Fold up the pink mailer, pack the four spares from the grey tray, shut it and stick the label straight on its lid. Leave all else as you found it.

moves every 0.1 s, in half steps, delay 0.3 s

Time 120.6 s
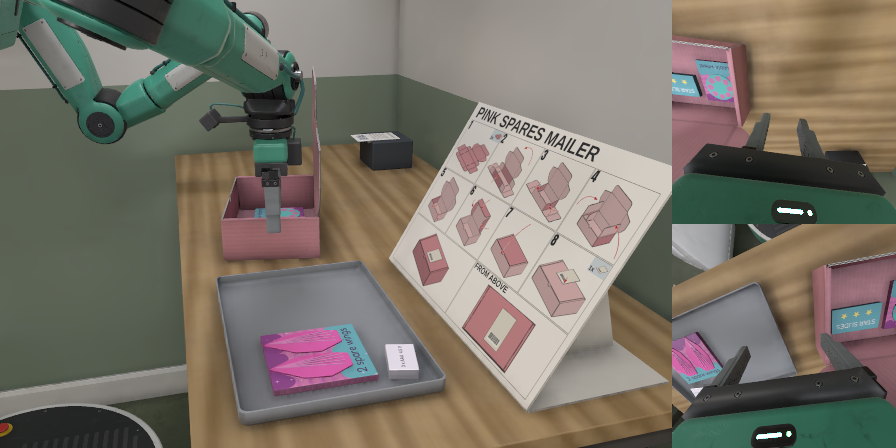C522 R479589462500600500493500600103e450500378 L467579574517598500501500600040e376569576

R581522402
R588522403500504500493e497500497
R588522405500506500500e504502505
R590522404499504498493e508510512
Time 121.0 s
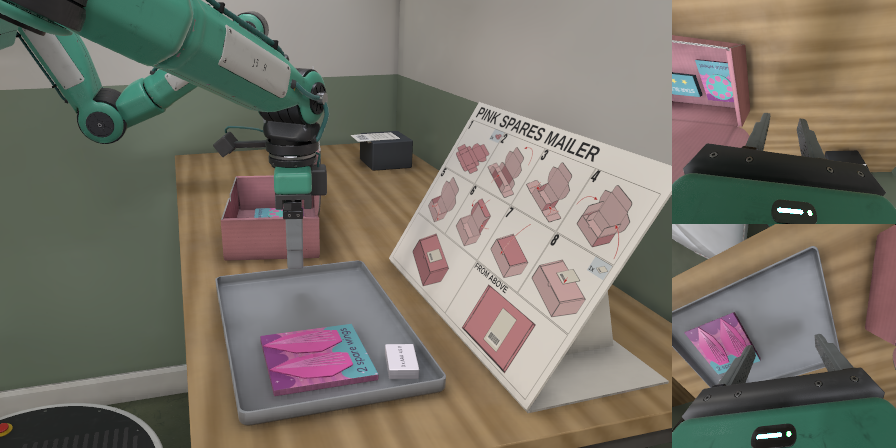C522 R493594437500600500495500600089e444499369 L467579574517598500501500600040e376569576

R588524405499504498500e515516523
R582522413499504498497
R549512448
R512502486
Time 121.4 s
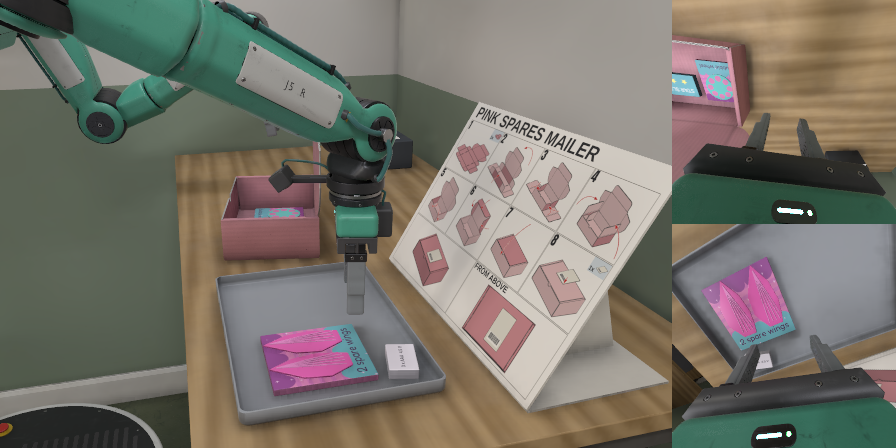C522 R513599415500600501498499600075e445500371 L467579574517598500501500600040e376569576

hold
hold
hold
hold
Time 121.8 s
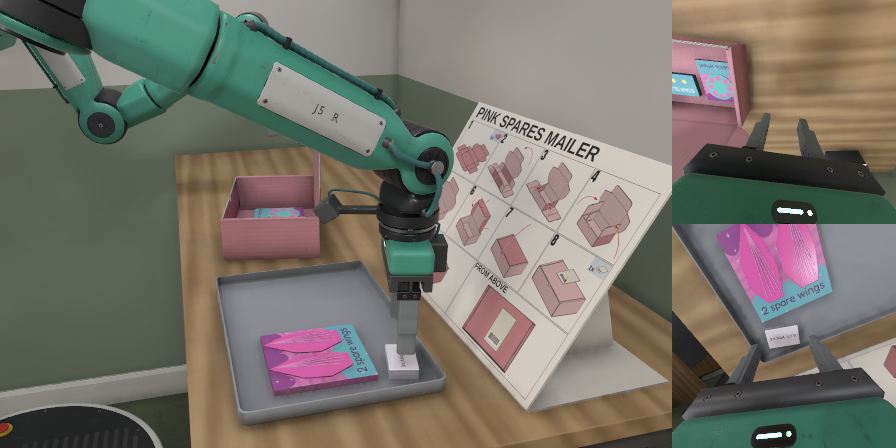C522 R522602405500600501500499600072e446502373 L467579574517598500501500600040e376569576

hold
hold
R497496503
R497494505
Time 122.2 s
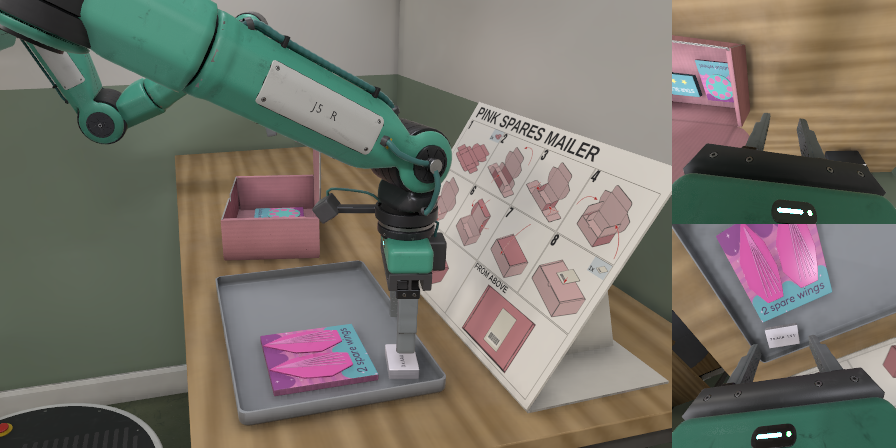C522 R522602405500600500500500600072e446502373 L467579574517598500501500600040e376569576

hold
hold
hold
R496528501
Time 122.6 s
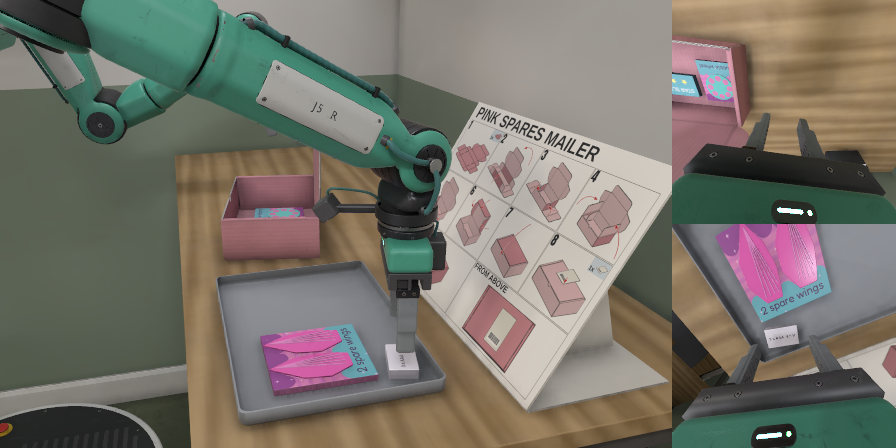C522 R522602406500600500500500600072e446502373 L467579574517598500501500600040e376569576

R496558501
R497556503
R499534502
R496516501
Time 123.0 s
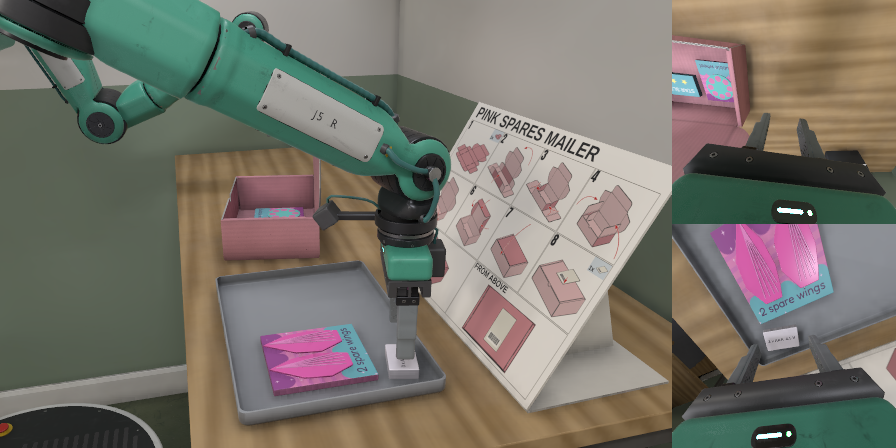C522 R522608406500600500500500600072e447506376 L467579574517598500501500600040e376569576

hold
hold
R498498501500500500493
hold
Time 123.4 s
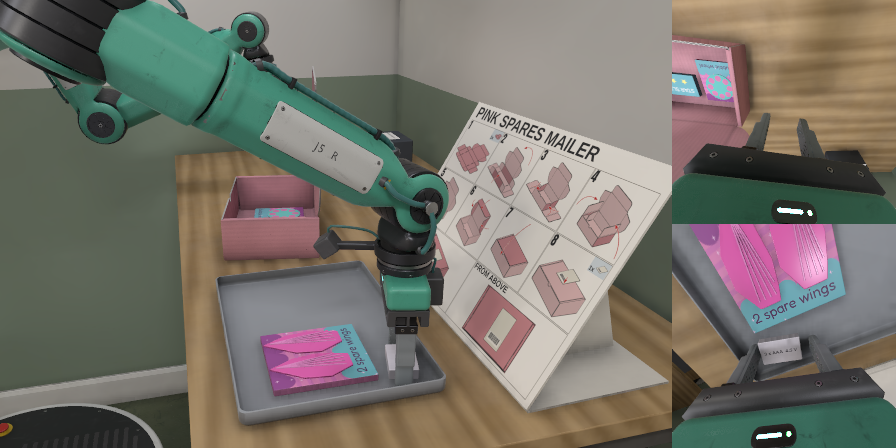C522 R522613406500600500500500600072e448509378 L467579574517598500501500600040e376569576

R499498502500500500493
hold
R497498503500500500493
hold
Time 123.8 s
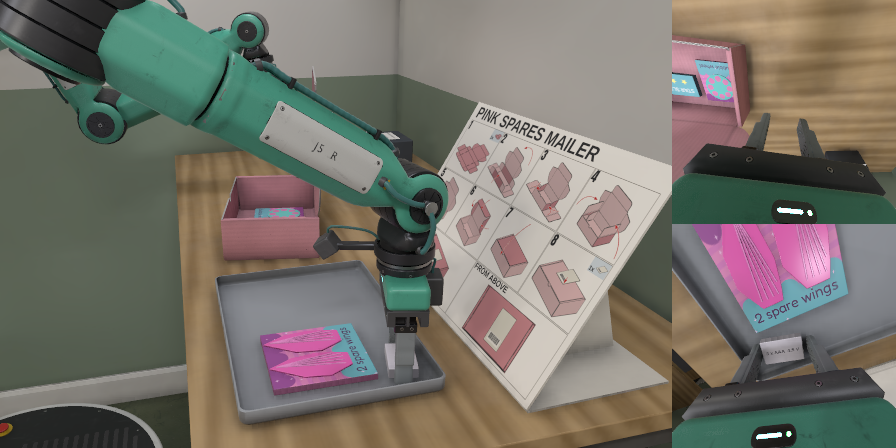C522 R522613406500600500500500600057e448509378 L467579574517598500501500600040e376569576

hold
R498490501
R498478501500500500493
R498456501500500500504
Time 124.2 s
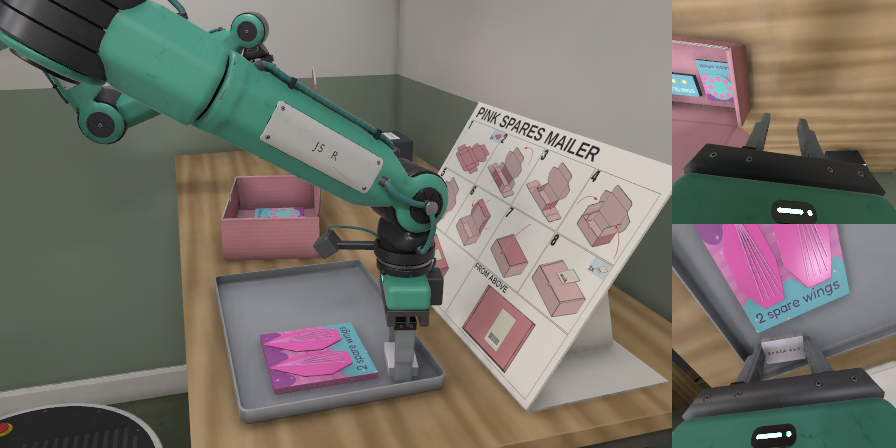C522 R522613406500600500500500600055e448509378 L467579574517598500501500600040e376569576

R496444501e500468485
R496460501
R498484501
hold
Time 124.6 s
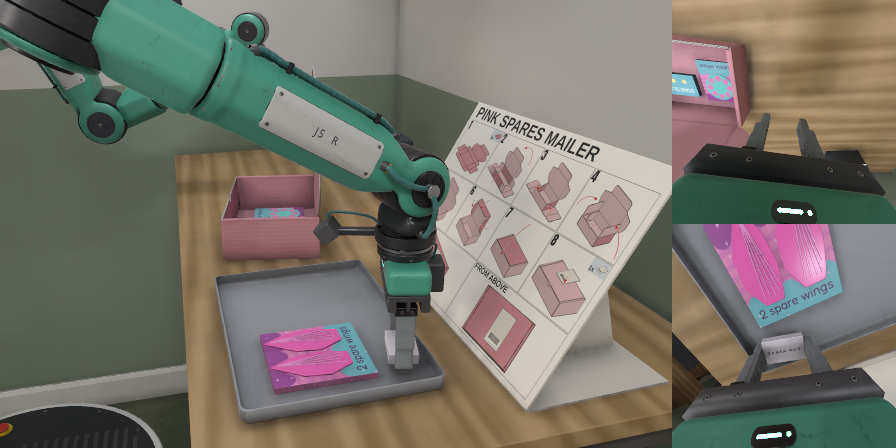C522 R522606406500600500500500600055e447504375 L467579574517598500501500600040e376569576

hold
hold
hold
hold
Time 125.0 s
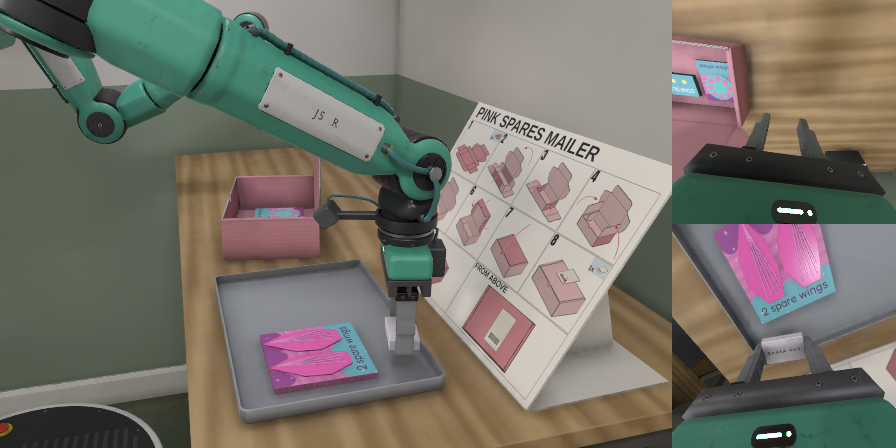C522 R522604406500600500500500600055e447503374 L467579574517598500501500600040e376569576

hold
R486458536
R469426570
R437436582500498500500
R405464581500496500500
R388478580500496500500e485486479
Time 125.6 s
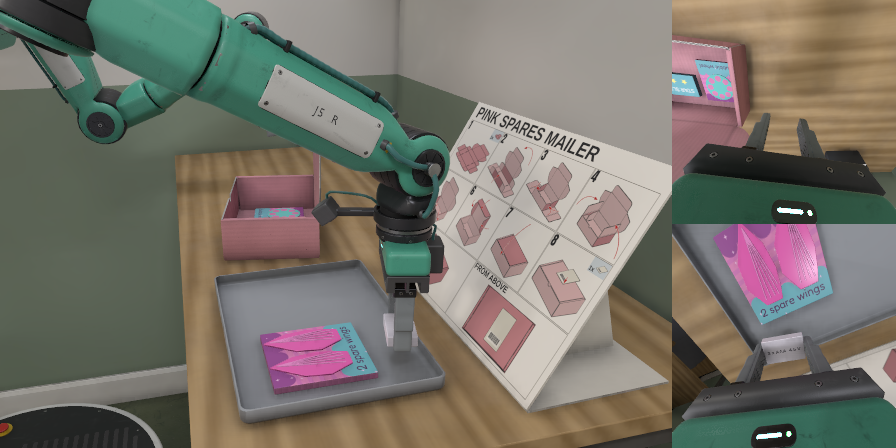C522 R520599411500600500500500600055e446499372 L467579574517599500501500600040e376569576

R386482578e489486484
R388482580501496502500
R388484580501496502500
R391484583501496502500
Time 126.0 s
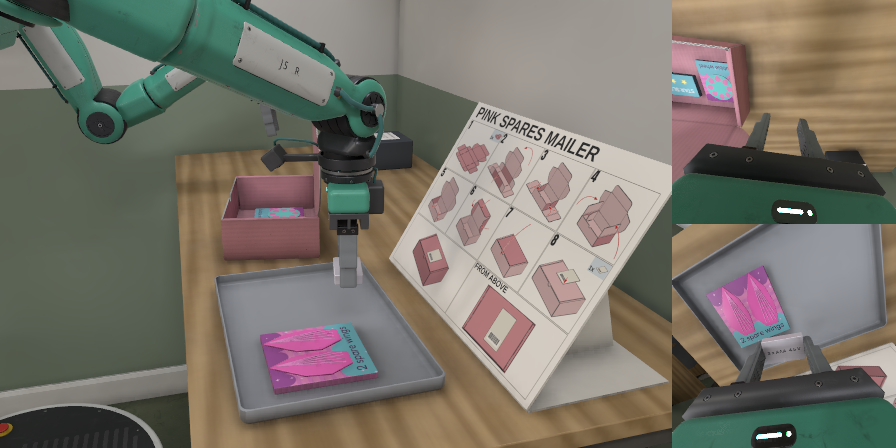C522 R500591428501600499497501600055e442496366 L467579574517598500501500600040e376569576

R401484586500496500500
R416488596500496500500e534520544
R434492606e549520567
R456496618e557526587
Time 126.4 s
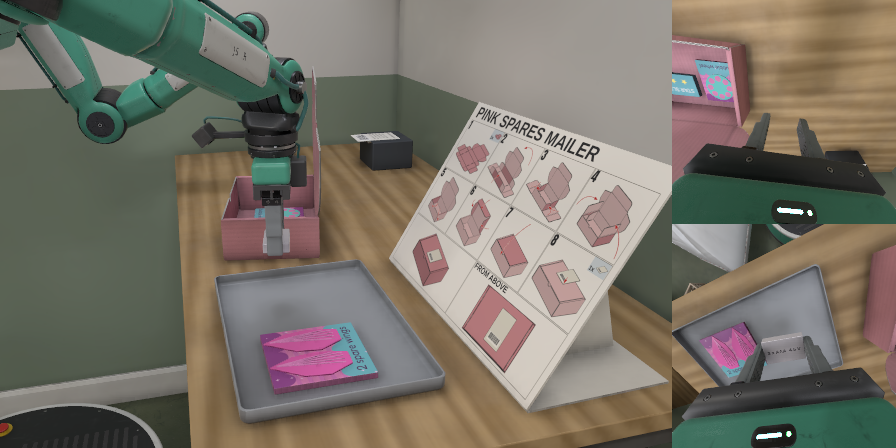C522 R476588446501600500495501600055e443498368 L467579574517598500501500600040e376569576

R471500628e558532604
R481500633e554534617
R487504629e544534618
R489526610e530536606
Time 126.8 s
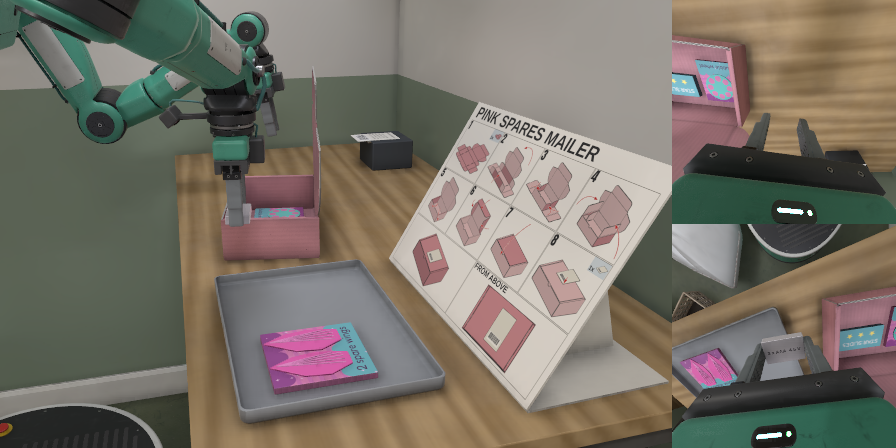C522 R464587471500600500493500600055e455504387 L467579574517598500501500600040e376569576

R491552580e513540584
R494582543e496550556
R498602513e486552531
R498588499
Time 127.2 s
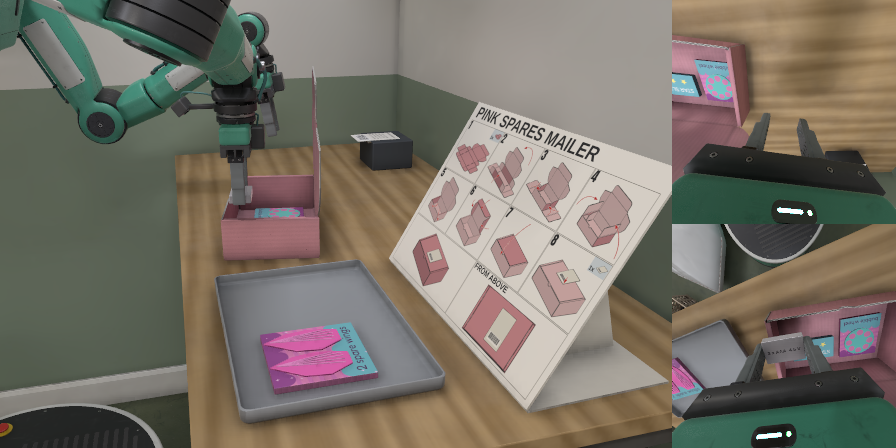C522 R461592497500600499493501600055e462512410 L467579574517598500501500600040e376569576

R499558496
R499528498
R498508499500500500510
R499500498500500500506
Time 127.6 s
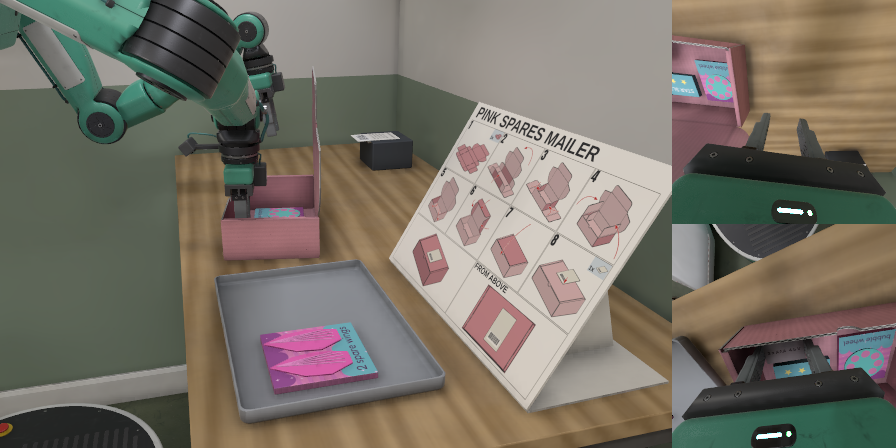C522 R461610501500600500493500600055e459521415 L467579574517598500501500600040e376569576

R499498498
hold
hold
hold
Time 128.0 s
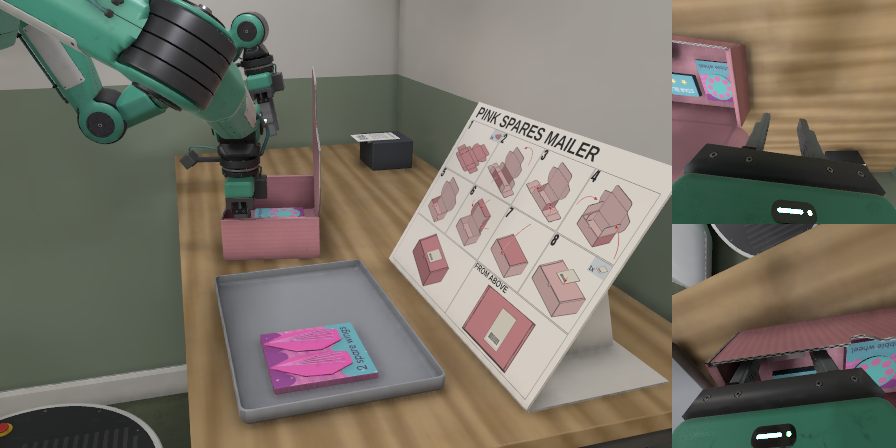C522 R461613501500600500493500600061e459522415 L467579574517598500501500600040e376569576

hold
hold
R499500498
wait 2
R498498499
hold
R498492499 L490498495500498500490
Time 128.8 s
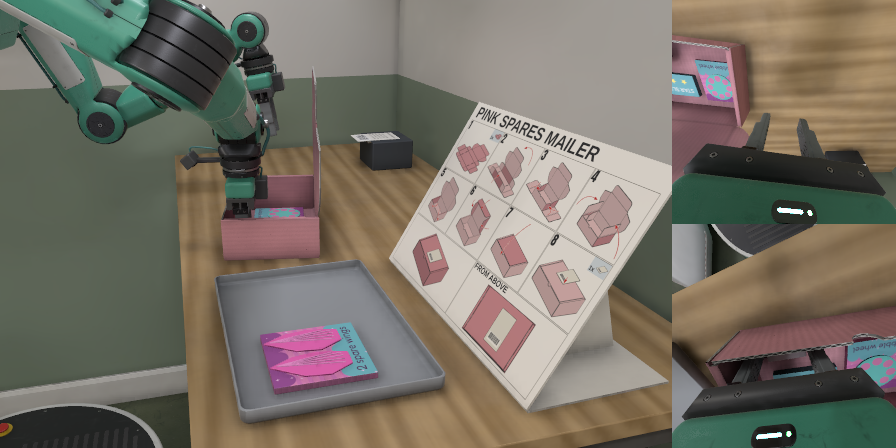C522 R461613500500600500493500600061e459522415 L467579574517598500501500600040e376569576

R498464501 L453498475500490500500
R499432498 L418498456500484500500
R499404490e516450476 L436498467
R499394477e514442464 L476498489500496500500
R504424438e499452434
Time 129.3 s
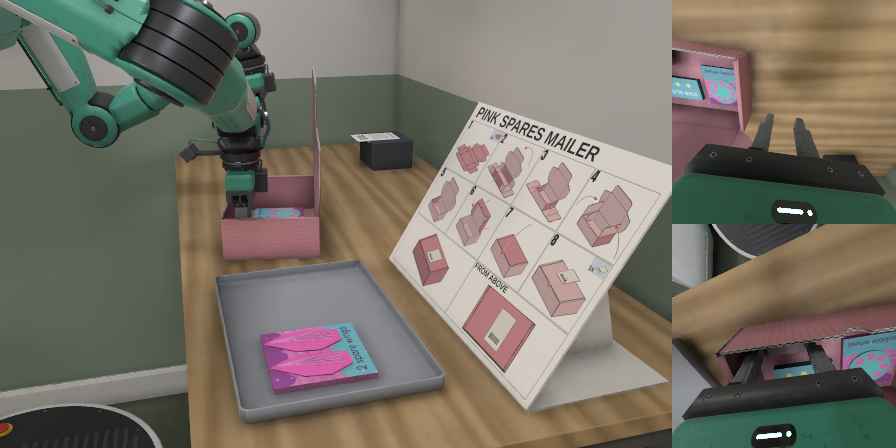C522 R461606500500600500493500600061e460518413 L458579569517598501494500600030e368572572

R507464398e478462400 L502502499
R509488370e461468382
R508496360e447470378
R506498358e438468383
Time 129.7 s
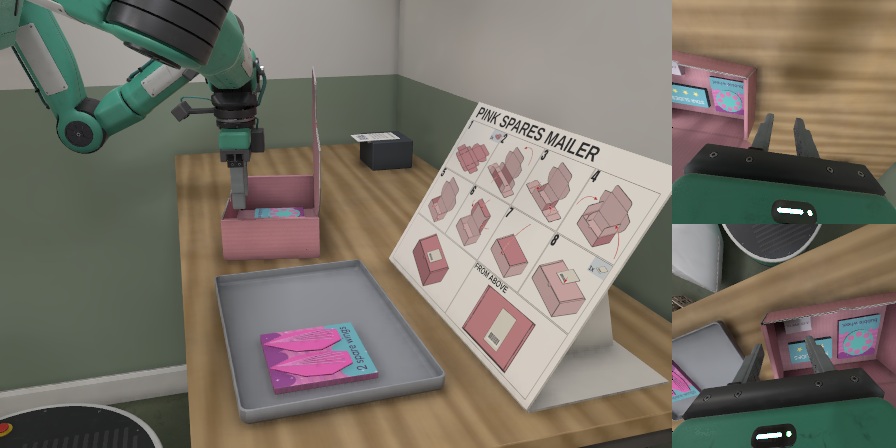C522 R462589487500600500493500600061e459508398 L456580568517598501493500600030e366573571

R507498371e438464399
R504498422
R499498477
R498500501
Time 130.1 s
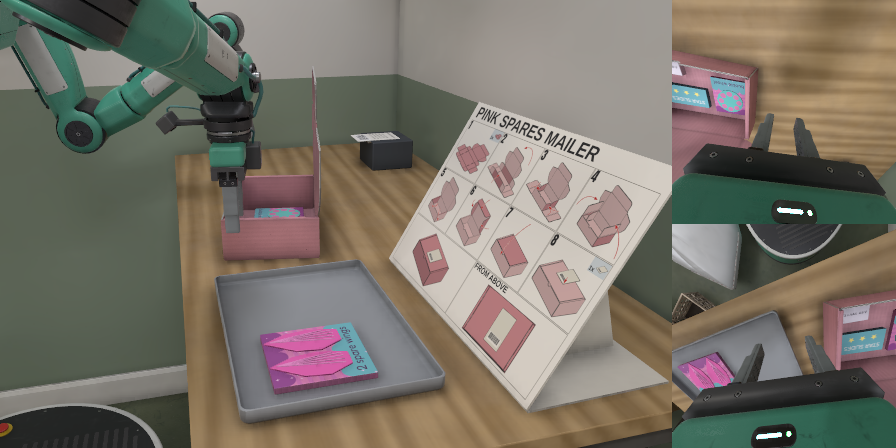C522 R464589456500600500493500600061e446500372 L455579567517598502493500600030e366573571

hold
L496498501
hold
L496498499
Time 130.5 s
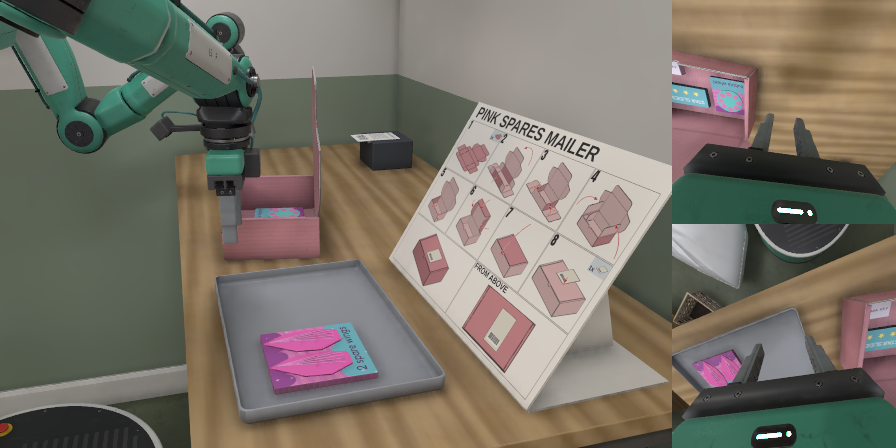C522 R465589453500600500493500600061e444499370 L455579568517599501493500600030e366573571

R497498503 L496498499
R497498503
hold
hold
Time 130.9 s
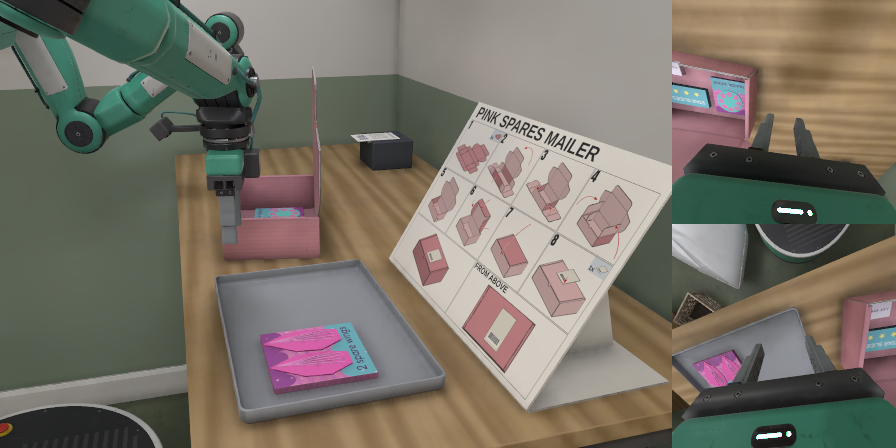C522 R464589453500600500493500600061e444499370 L455579567517598502493500600030e366573571

B500500496
B500500483
B500500465
B500500451
B500500443
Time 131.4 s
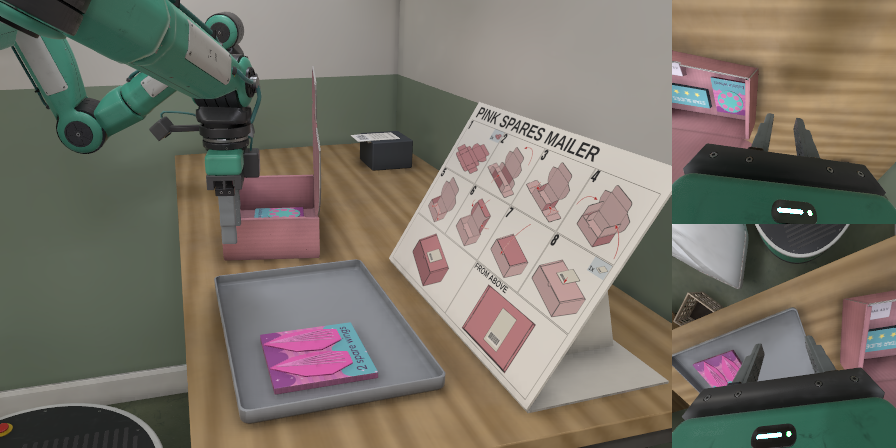C522 R464589452500600500494500600061e442499367 L456579566517598501494500600030e368573570

B500500439
B500500442
B500500452
B500500466
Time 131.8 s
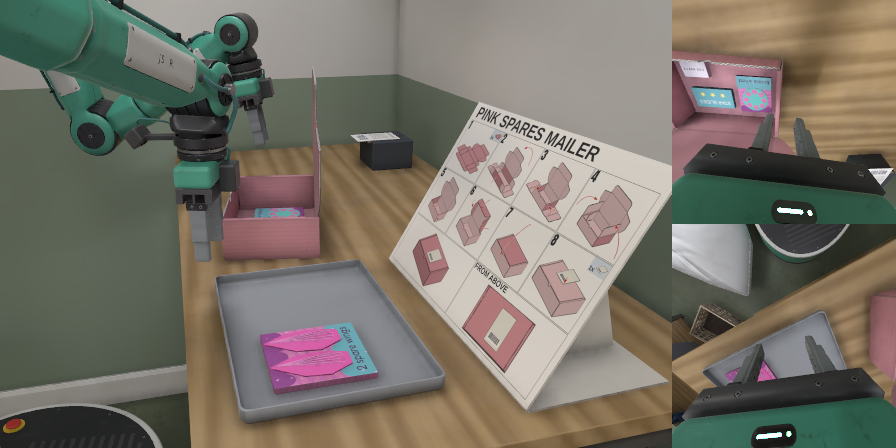C522 R456589432500600500510500599061e419499352 L466579546517598499510500600030e381573564

B500500483
hold
hold
hold
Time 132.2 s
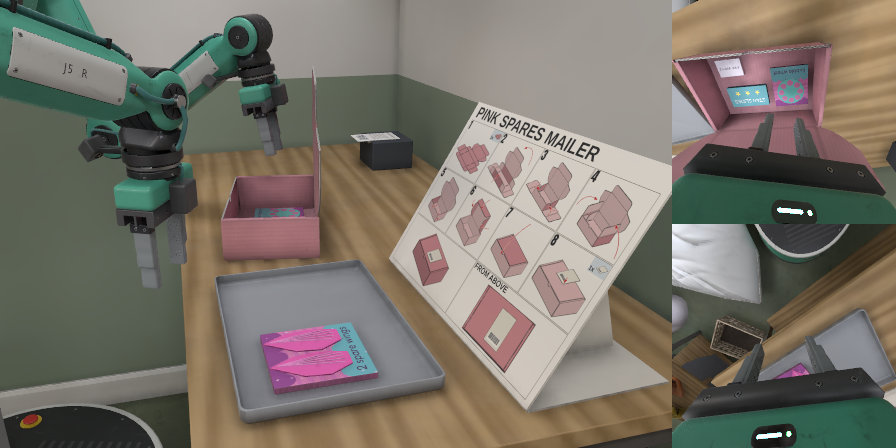C522 R448589418500600500523500597061e404499344 L472579529517599497522499597030e389573559

hold
hold
Le512492534
L499498502e524482574
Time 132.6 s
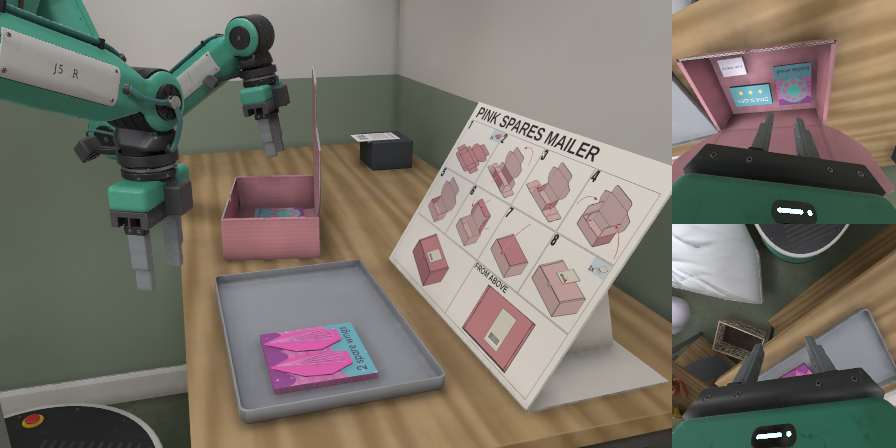C522 R448589418500600500523500597061e404499344 L473579529517599496522500597030e389573559

Le533474588
L501498502e535468590
Le537460589
Le539454587
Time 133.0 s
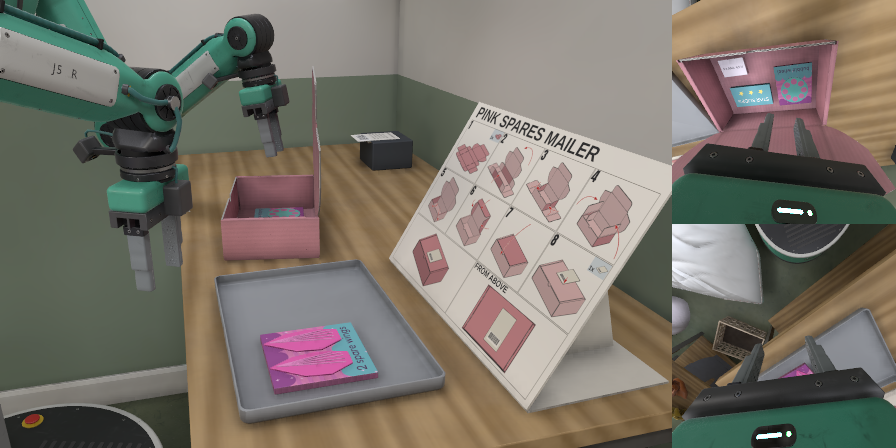C522 R448589417500600500523500597061e404499344 L472579529517599497522499597030e393570572

Le541448582
Le541442575
Le542438571
L498496501e544434564
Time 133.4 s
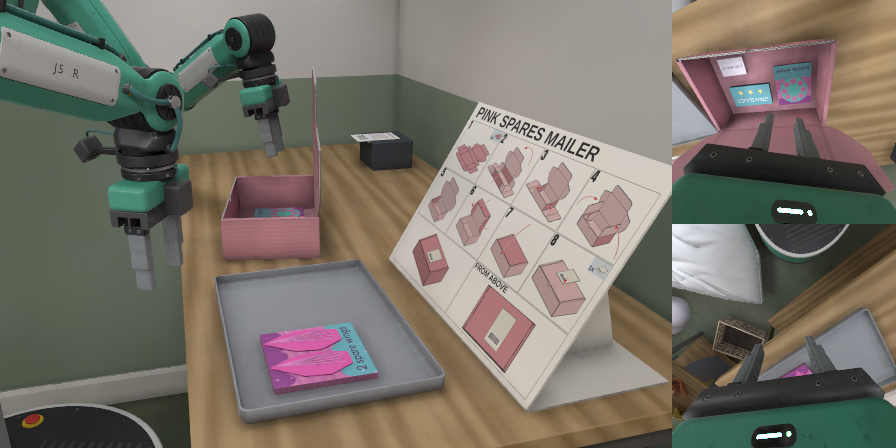C522 R448589418500600500523500597061e404499344 L472579529517599497522499598030e401560590

Le542430556
Le542426550
Le542426544
L498498501498502501500e541426538
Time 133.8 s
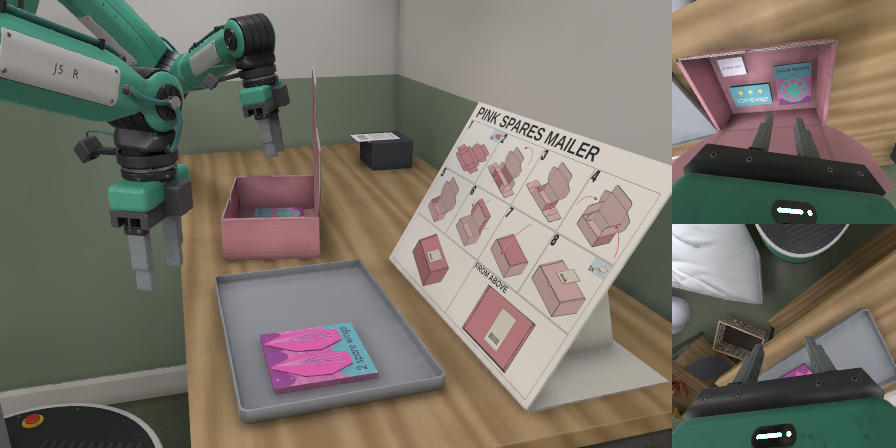C522 R448589418500600500523500597061e404499344 L472579529517599497522499598030e410546604

Le541424532
Le536432523
hold
hold
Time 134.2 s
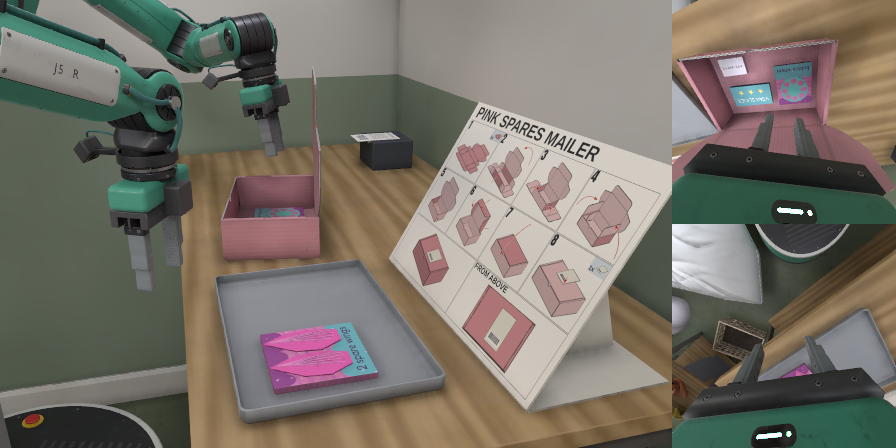C522 R448589418500600500523500597061e404499344 L472579529517599497523499597030e419529613

hold
hold
hold
R549510481511488497492 L493506443490492501500e517518466
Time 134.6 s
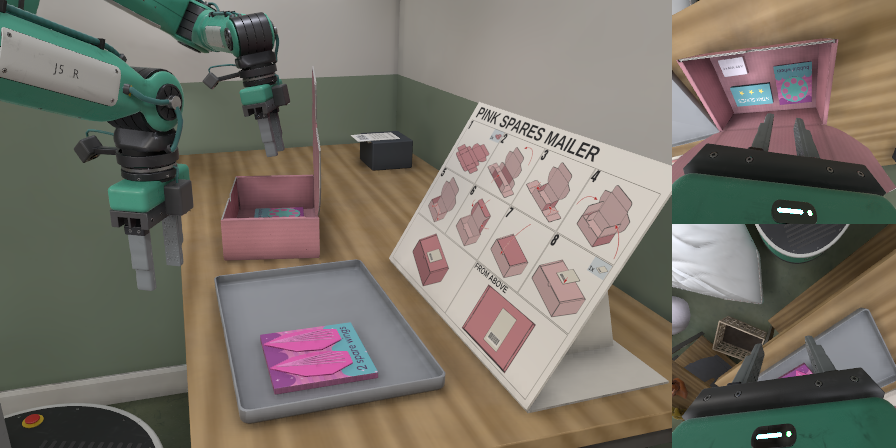C522 R448589418500600500523500597061e404499344 L472579530517599496523500597030e421525614

R599522460525476493485 L489514386478484502500e528540433
R618528448529472491500 L489516366476480505500
R618526448528472489492 L489514367475480506500
R617522450528472489500 L491514371474482504500
R615520451528472489492 L492514375474482504500
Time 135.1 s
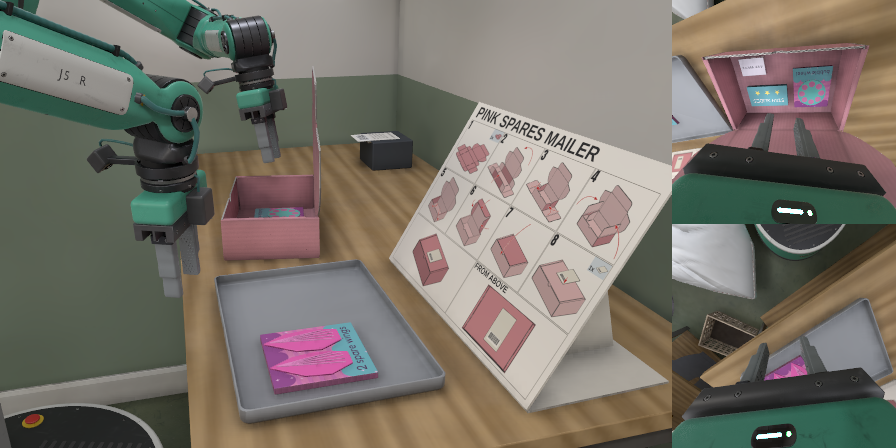C522 R462592412502599511511489599046e404499344 L471582514516598488515510598030e425532603

R610520455526472490500 L500514383478482502500e510536416
R604520456524474491500 L510518386482484501500e511528413
R569512473516484491500 L520522387487486500500e512524402
R526504490 L531524388491488498500e515516391
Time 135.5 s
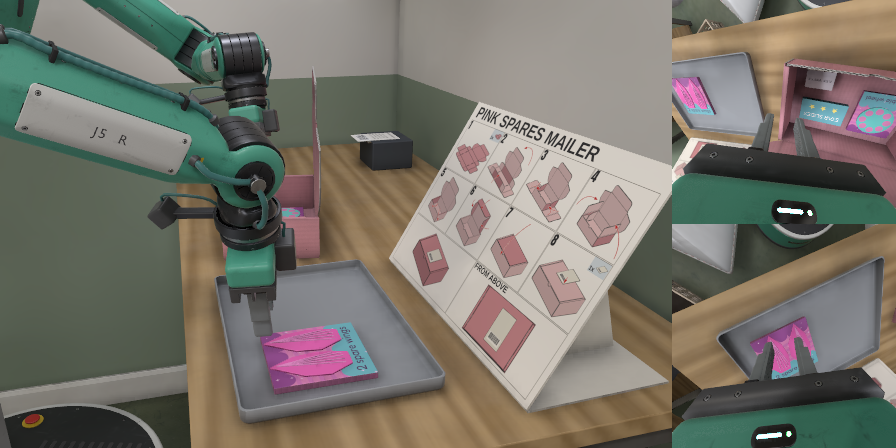C522 R487598401503594533489468594030e410507350 L470585485515595472499528596030e428543584

R502498499501500498500 L538524389495490497500e516506385
L541526387495490497500e514500379
L546528390495488497500e509492378
L549530391495488497500e506482373
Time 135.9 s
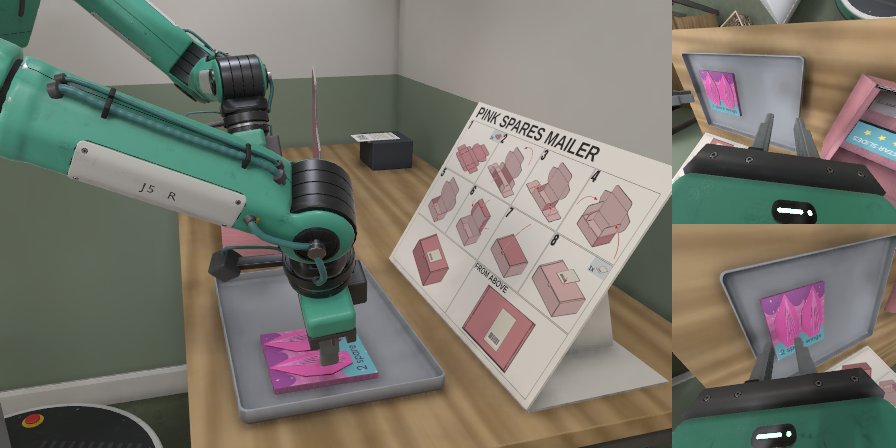C522 R499601395503590542478459589030e414511355 L476591459517592466489536593030e431546560

L548528389495488497500e500472366
L545528393495488497500e493462360
L529516431
L510502478
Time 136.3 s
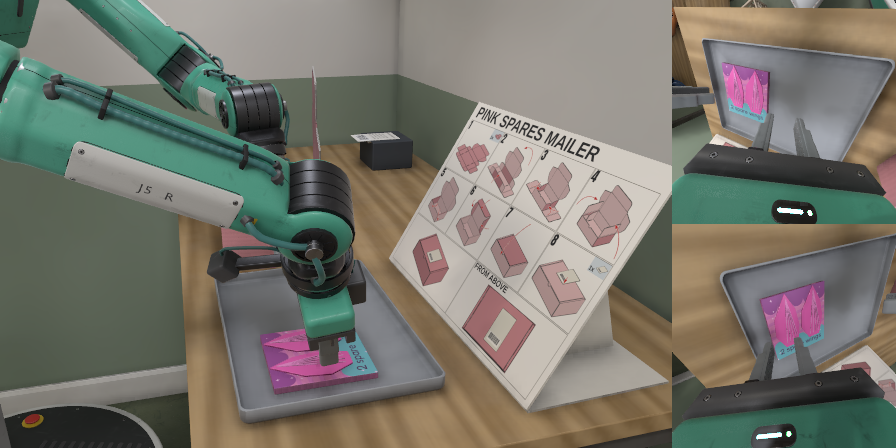C522 R499601396504590543478459589030e414511355 L486598434521591465482539590030e432543532

hold
hold
L499498502
R498498499
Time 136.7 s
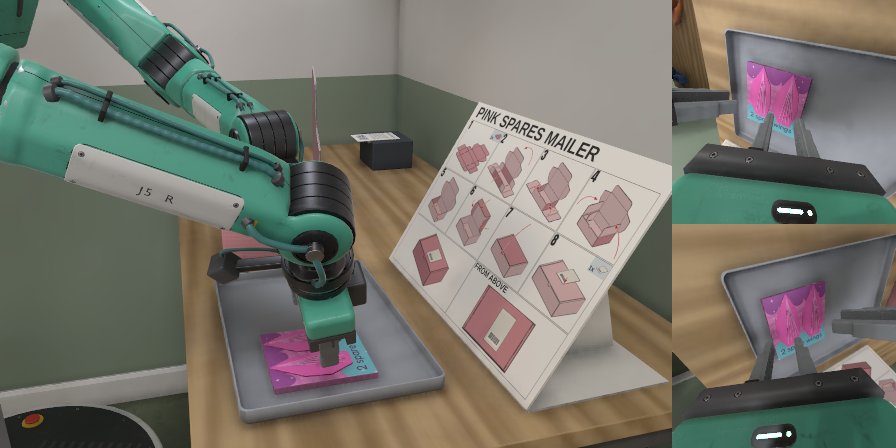C522 R499601395504590543478459588030e414511355 L491601421523591465478540589030e431539520

hold
hold
L499498504
R499496504 L500498506
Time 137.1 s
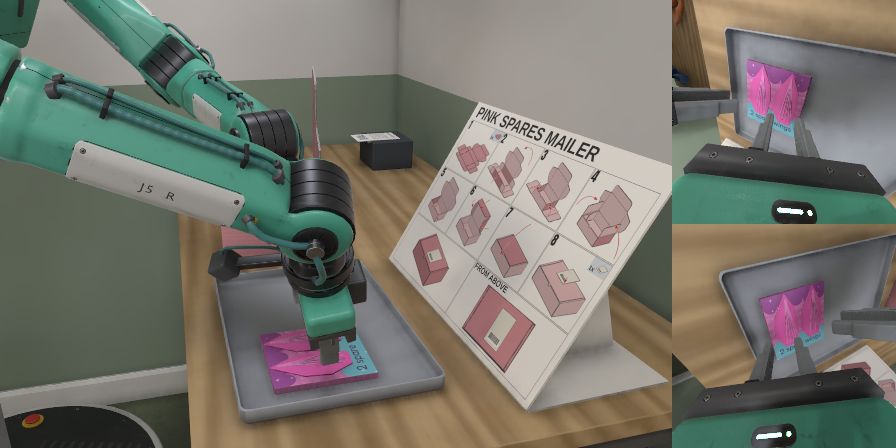C522 R499601395504590543478459589030e414511355 L492601421523590464478541589030e431539520

L499496504
hold
hold
hold
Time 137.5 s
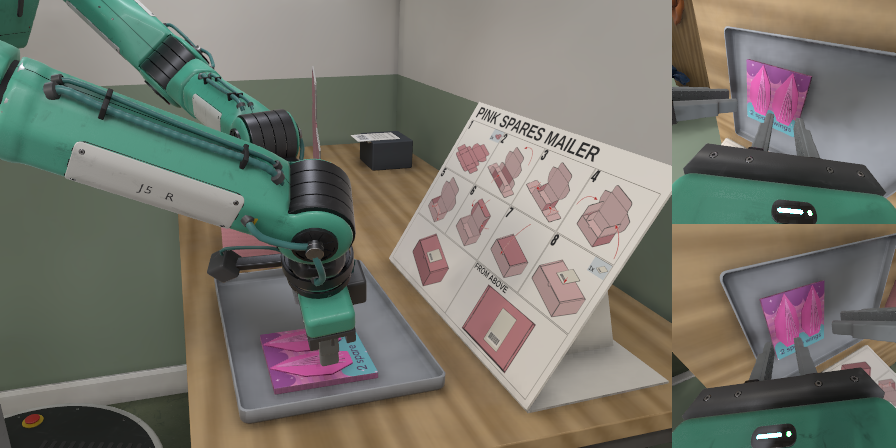C522 R499600396504590543478459589030e414511355 L492601421523590464478541589030e431539520

Le511484497
Le523470501
L499498502e528464502
Le530462502
Le527460498
